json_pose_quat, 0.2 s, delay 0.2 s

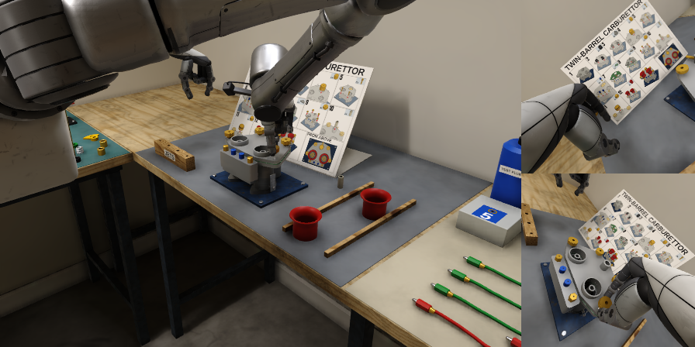R 583 -29 135, 0 0 -100, 81 59 0, 10, tips 15 32 134, 17 66 135, 7 48 68, -11 47 60. L 616 326 183, 0 0 -100, -99 11 0, 22, tips 14 -24 134, 17 -77 135, 7 -46 80, -11 -43 71. Base. Camera -51 -726 537, 58 68 -45, 76 -65 -2
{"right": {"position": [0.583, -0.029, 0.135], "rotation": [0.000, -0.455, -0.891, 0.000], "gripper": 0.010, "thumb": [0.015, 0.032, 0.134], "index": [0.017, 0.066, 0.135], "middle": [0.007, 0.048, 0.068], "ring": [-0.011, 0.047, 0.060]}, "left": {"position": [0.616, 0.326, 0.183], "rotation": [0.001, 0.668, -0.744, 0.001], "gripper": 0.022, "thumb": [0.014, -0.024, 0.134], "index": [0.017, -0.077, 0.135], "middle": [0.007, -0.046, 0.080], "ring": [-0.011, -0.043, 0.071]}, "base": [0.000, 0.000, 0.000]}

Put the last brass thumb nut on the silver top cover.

{"right": {"position": [0.584, -0.031, 0.134], "rotation": [-0.002, -0.455, -0.891, 0.004], "gripper": 0.000, "thumb": [0.017, 0.049, 0.129], "index": [0.019, 0.052, 0.130], "ring": [-0.011, 0.046, 0.060]}, "left": {"index": [0.016, -0.077, 0.135], "middle": [0.007, -0.047, 0.080]}}
